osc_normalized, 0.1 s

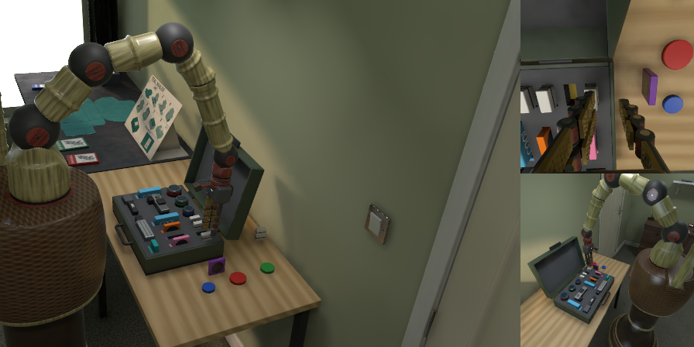R 560 -76 135, -11 2 -99, -12 -99 -1, 31. Base. Camera -273 -1370 1209, 54 69 -48, 82 -57 10

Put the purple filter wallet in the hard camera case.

[-0.028, -0.117, -0.037, -0.003, -0.045, 0.000, 0.52, 0.000, 0.000, 0.000]
